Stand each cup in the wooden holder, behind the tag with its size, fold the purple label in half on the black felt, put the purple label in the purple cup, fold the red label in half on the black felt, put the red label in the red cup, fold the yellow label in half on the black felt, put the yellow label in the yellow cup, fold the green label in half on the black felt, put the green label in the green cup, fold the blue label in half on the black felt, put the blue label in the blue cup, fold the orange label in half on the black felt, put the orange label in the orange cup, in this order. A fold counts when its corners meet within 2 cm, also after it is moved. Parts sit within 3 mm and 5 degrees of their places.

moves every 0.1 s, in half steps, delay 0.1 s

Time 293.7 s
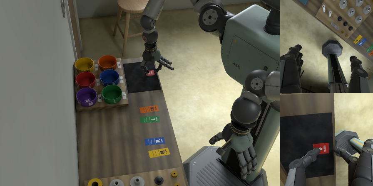C548 R524834598507600501599493514034t500473645i523601631m500525646r477603629e547699628 L578748411501600501435500576126t500576645i523426647m500426647r477426647e652663397

R536506505499500510500t500501500
R541506508498500514500
R545508508498500518500
R541510508497500522500t500502500
R534510505496500526500t500503500
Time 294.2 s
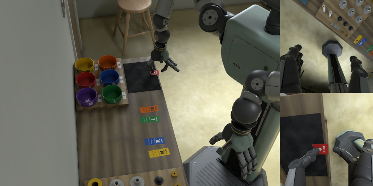C548 R532835599494600499599506514036t500471645i523601631m500525646r477603629e552695629 L578748411500600501435500576126t500576645i523426647m500426647r477426647e652663397

R524512503496502526500
R516510504496502526500t500504500
R514510504497500524500
R510508503497500522500t500505499
R508506503498500518500
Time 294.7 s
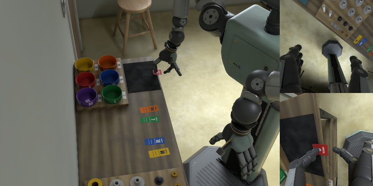C548 R536837599468595496594532513035t500472645i523601631m500525646r477603629e559698632 L578748411500600501435500576126t500576645i523426647m500426647r477426647e651663397

R506504501498500512500t500505499
hold
hold
hold
R502502502t500504500i500502498m500497500
R501504504t500505500m500496500
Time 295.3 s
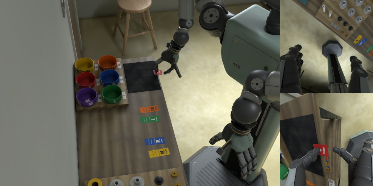C548 R536838599463593495592537513033t500474645i523601631m500525646r477603629e559700633 L578748411500600501435500576126t500576645i523426647m500426647r477426647e651663397

R502504502t500501500m500496500
R500504500t500499500m500496500
R498502500m500496500
Rm500496500
R498500500501500496500m500496500
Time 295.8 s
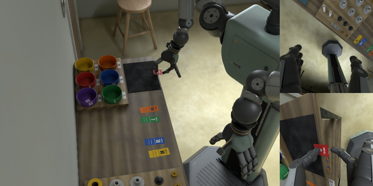C548 R536838599463593495592537513026t500474645i523600632m500518646r477603629e559700633 L578748411500600501435500576126t500576645i523426647m500426647r477426647e651663397

R498500500501500494500m500496500
R498500500501500492500m500496500
R498498500501500490500m500496500
R498498498502500488500m500496500
R500498500502500488500m500496500
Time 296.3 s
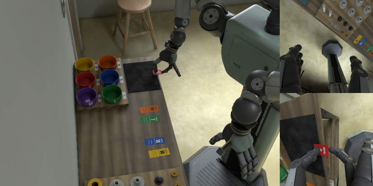C548 R535837599470595496594530513021t500474645i523600632m500513646r477603629e558697632 L578749411500600501435500576126t500576645i523426647m500426647r477426647e651663397

R500500500501500490500m500495500
R500500500501500490500m500495500
R500498500501500492500m500495500
R500498500501500494500m500495500
R500496500501500494500m500495500
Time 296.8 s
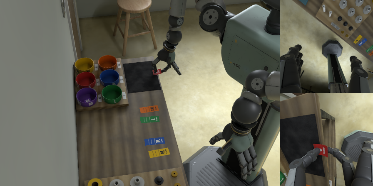C548 R535836599476597497596524513015t500474645i523600632m500507647r477603629e557695631 L578748411500600501435500576126t500576645i523426647m500426647r477426647e651663397

R500494500m500495500
R502490500500500498500t500501500m500498499
R502486500500500498500t500506499i500501499m500494497r500499501
R502488500t500509498i500498502m500490495r500495504
Rt500509498i500495504m500490495r500492506
